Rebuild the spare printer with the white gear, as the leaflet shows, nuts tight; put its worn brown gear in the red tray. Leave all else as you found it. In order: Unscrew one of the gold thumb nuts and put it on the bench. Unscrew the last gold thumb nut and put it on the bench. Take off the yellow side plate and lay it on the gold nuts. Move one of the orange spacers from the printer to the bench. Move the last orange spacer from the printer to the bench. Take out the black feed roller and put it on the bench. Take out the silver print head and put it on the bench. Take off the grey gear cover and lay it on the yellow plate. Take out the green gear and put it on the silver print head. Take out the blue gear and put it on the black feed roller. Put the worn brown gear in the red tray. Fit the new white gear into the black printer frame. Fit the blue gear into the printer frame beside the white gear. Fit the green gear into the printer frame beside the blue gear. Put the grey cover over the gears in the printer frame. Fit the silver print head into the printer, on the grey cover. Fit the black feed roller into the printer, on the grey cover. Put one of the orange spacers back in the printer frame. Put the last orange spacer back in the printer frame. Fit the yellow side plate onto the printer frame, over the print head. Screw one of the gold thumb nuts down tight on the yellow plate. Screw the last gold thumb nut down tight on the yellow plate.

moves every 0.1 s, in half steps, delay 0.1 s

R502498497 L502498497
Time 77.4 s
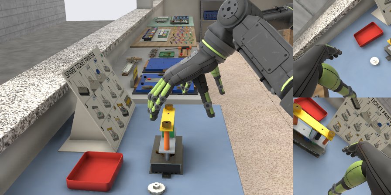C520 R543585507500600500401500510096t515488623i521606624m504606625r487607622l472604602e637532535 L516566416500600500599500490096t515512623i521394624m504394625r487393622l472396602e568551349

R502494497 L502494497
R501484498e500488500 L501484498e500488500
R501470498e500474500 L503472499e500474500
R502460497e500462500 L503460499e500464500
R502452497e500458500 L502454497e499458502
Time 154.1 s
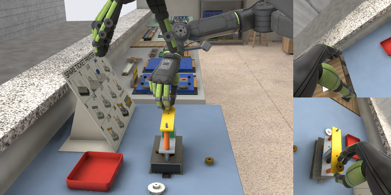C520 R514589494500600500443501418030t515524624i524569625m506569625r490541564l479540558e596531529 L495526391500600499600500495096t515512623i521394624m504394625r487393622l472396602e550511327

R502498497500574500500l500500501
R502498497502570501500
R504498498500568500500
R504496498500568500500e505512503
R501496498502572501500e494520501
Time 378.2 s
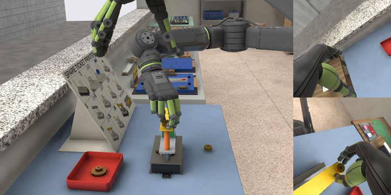C520 R511589460499600499551499414031t515524625i524570625m507570625r490540566l478539559e565541506 L495526390500600499600500495096t515512623i521394624m504394625r487393622l472396602e550511327

R503498499503390502500e449476410 Le499504502
R503496499503390502500e460452419
R502494501503392502500e473438429
R501492503503414502500
R503496502503440499500e493478472
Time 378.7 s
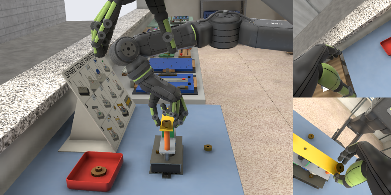C520 R511589460499600499600501508031t515524625i524570625m507570625r490540566l478539559e553531484 L495526390500600500600500495096t515512623i521394624m504394625r487393622l472396602e550511327

R503500502501468498500
R502498501500488500500
hold
hold
R503496499502504501500t500503500i500498500m500498500
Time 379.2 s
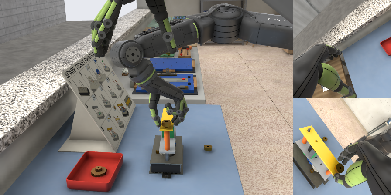C520 R511589460500600499596500529031t515524625i524570625m507570625r490540566l478539559e552529482 L495526390500600500600500495096t515512623i521394624m504394625r487393622l472396602e550511327

R503498499502506501500t500505500i500495500m500495500
R502498501499506502500t500505500
R502498501499506502500t500505500i500495500m500495500
R503498499500506500500t500499500i500495500m500495500
R503498499501508498500t500499500i500495500m500495500
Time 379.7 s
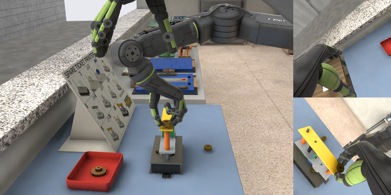C520 R511589460499600499597501524022t515528625i524565625m507564625r490540566l478539559e552529483 L495526390500600500600500495096t515512623i521394624m504394625r487393622l472396602e550511327

R503498499500516500500i500495500m499500500
R503498499502526501500t501507498i500499499m499499499
R503498499500550500500t501515497i499495498m499495498r500500498l501500498e502506508
R501500498500574500500t502517496i498494498m500493498r500500497
R503498499500590500500t502513497i499495498m500495498l501501497
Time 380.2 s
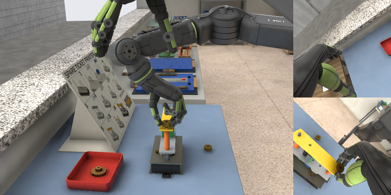C520 R511589460500600500600500501019t514528624i524562625m506562625r490540566l478539559e553530484 L495526390500600500600500495096t515512623i521394624m504394625r487393622l472396602e550512327

R504498500499600502500t502513496i499493498m500493497r500500497e528502562
R504498500499604502500t502515495i499492497r500500497l501501498
R503498499500606500500t502518494i498491497m500492496l500500498
R503498499500606500500t503520494i498491497m500491496r500500497l500500498e557492579
R503498499499606502500l500500498
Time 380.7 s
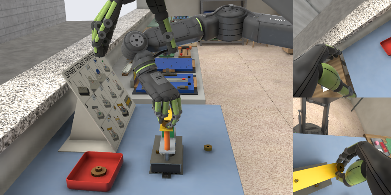C520 R510589460500600500552500414018t514529624i524562625m506562625r490540561l479540555e565530506 L495526390500600500600500495096t515512623i521394624m504394625r487393622l472396602e550511327

R503498499501606503500r500501497l500501498e572478570
R502498501500604500500l500501498
R500498500500596500500e556470539
R501498498501588503500t503519494r500501498l500501498
R501498498501576503500t503516495i498492497m499492497e531448507
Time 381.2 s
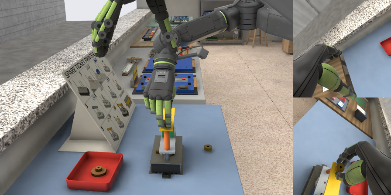C520 R510589460501600500467501405017t514530624i524562625m506562625r490541558l478541552e579525518 L495526390500600499600500495096t515512623i521394624m504394625r487393622l472396602e550512327

R501498498500562500500t503518494i498491497m499491496
R501498498500552500500t503516495m499492497r499502499
R503496499500550500500t502513497i499493498m500494498e504448479
R503496499500550500500e499456478
R503498499500550500500e494474482
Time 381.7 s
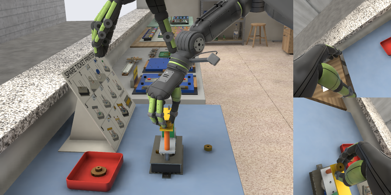C520 R510589460500600500417500444018t515530624i524563625m506562625r490543556l478542551e584509516 L495526390500600499600500495096t515512623i521394624m504394625r487393622l472396602e550512327

R503498499500552500500t501513496e493498493
R503498499500552500500e491520504
R501498498500556500500m500493497e483532504
R501498498500576500500e469544497
R500498500502596501500e450548481
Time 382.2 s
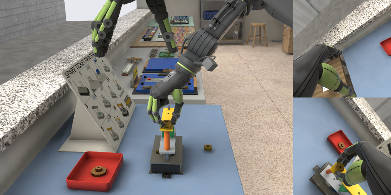C520 R510589460500600500400500492018t515529624i524562625m506562625r489543556l478542551e581514516 L495526390500600499600500495096t515512623i521394624m504394625r487393622l472396602e550512327

R500498500500606500500t501514496
R502498501500608500500t502517495i499492498m500493497
R503498499503606499500t502519494m499492497
R502498501503606499500t502520494i498491498e439498423
R502498501501606498500i498492497m499491496e448496421
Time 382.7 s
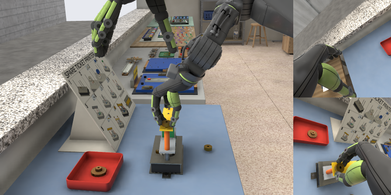C520 R511589460500600499431500572018t515529624i524561625m506562625r489543556l478542551e567517504 L495526390500600500600500495096t515512623i521394624m504394625r487393622l472396602e550512327

R502498501501608498500
R503498502500608500500e461514437
R503498502500606500500
R504498500500606500500e474512447
R504498500500602500500e481502451
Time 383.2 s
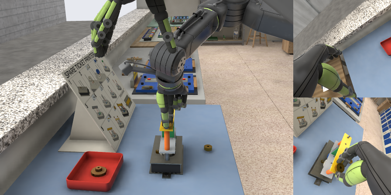C520 R511590460500600499525501597017t514529624i524561625m505562625r489543556l478542551e556519486 L495526390500600500600500495096t515512623i521394624m504394625r487393622l472396602e550511327

R504498500500578500500e487480448
R504498500500550500500e495462443
R502496501500526500500e498472457
Rt503518494i499493498m500493497
Rt503514496i499495499m500495498
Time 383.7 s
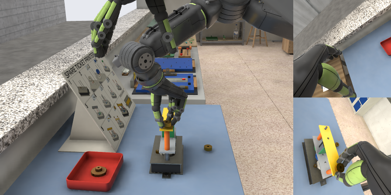C520 R511590460500600500577500563017t514529624i524561625m505562624r489543556l478542551e554514473 L495526390500600500600500495096t515512623i521394624m504394625r487393622l472396602e550511327

hold
Rt502510498i499496499m500495499
R504496500500496500500t500504499i500498499m500498499
R504498500500488500500t500499500i500501500m500501500e499508509
R502498501500470500500t500497500i500503500m500503500
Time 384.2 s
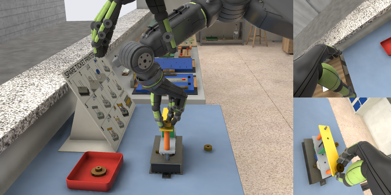C520 R511589460500600500576500565019t514528624i524562625m505562625r489543556l478542551e554513473 L495526390500600500600500495096t515512623i521394624m504394625r487393622l472396602e550511327

R502498501500450500500t500495500i500505500m500505500
R503498499499424502500i500506500m500506500r500498504l500498504
R504498500499402502500t500498500l500499503e520478536
R504498500500392500500m501503500r500498507l501498506e523494559
R503498499500390500500r500500504l501499503e527508575
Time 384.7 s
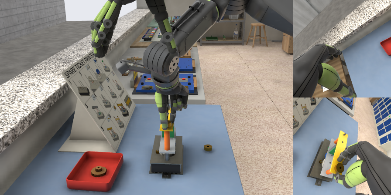C520 R511590460500600499508501600031t514523624i524569625m506569625r490541560l478540554e558509483 L495526390500600500600500495096t515512623i521394624m504394625r487393622l472396602e550512327

R500498500500390500500r500500504e531516580
R500498500500390500500l500500502
R500498500499390502500r500500502e551522590
R501498498499390502500r500500502
R503498499500390500500l501500502
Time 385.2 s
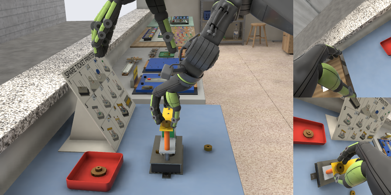C520 R511590460501600500417501556031t514523624i524569625m506570625r490541565l478539558e571514506 L495526390500600500600500495096t515512623i521394624m504394625r487393622l472396602e550512327

R502496501500392500500r500499501
R502498501499404502500r500499501e557520556
R500498500499416502500
R500498500500424500500
R500500500500430500500
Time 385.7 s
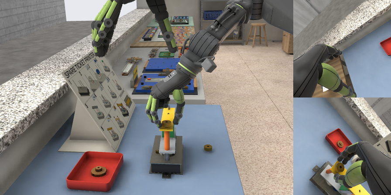C520 R511589460500600501404501471031t514523624i524569625m506570625r490540566l479539559e584519520 L495526390500600499600500495096t515512623i521394624m504394625r487393622l472396602e550512327

R501498498499436502500
R501496498499436502500e500546512
R501498498500432500500e493572512
R503500499500428500500e483572501
R503498499500426500500e473566490
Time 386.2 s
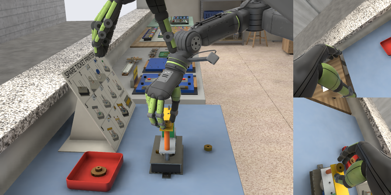C520 R510589460500600500435500424031t514523624i524569625m506570625r490540566l479539559e585528523 L495526390500600499600500495096t515512623i521394624m504394625r487393622l472396602e550512327

R502498497500416500500e458560477
R502498497500404500500
R502498497502394501500
R502496497501390503500
R502496497500388500500e425498416
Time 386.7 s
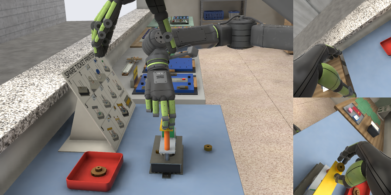C520 R510590460499600500527500404031t514523624i524569625m506570625r490540566l479539559e569542511 L495526390500600499600500495096t515512623i521394624m504394625r487393622l472396602e550512327

R504496498500388500500
R501496498502388501500e437486407
R503498499503388502500e448478409 Le499504502
R503494499503390502500e459458418
R502496501503390502500e471444428
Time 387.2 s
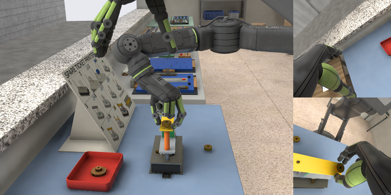C520 R511590460500600498597500476031t514523624i524569625m506570625r490540566l479539559e554537489 L495526390500600499600500495096t515512623i521394624m504394625r487393622l472396602e550512327

R501494503503408502500e483450447
R502494501502436501500
R502498501500464500500
R502500501500486500500
hold
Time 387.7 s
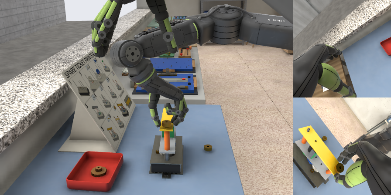C520 R511589460500600499596501528031t514523624i524569625m506570625r490540566l479539559e552530483 L495526390500600500600500495096t515512623i521394624m504394625r487393622l472396602e550512327

R503498499502500501500
hold
Rt501502500i500499500
R503498499500502500500t501506500i500495500m500496500
R503498499500504500500
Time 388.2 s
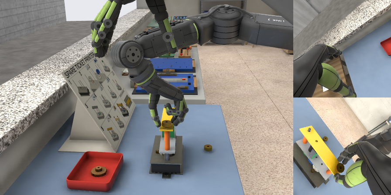C520 R511589460499600500596501528030t515524624i524569625m506570625r490540566l479539559e552530483 L495526390500600500600500495096t515512623i521394624m504394625r487393622l472396602e550512327

R503498499500506500500t500505500i500495500m500496500
R503498499500506500500t500502500i500495500m500496500
R504498500500506500500t500499500i500495500m500496500
R504498500500506500500i499500500m500496501e499496494
R503498499500512500500m500495500
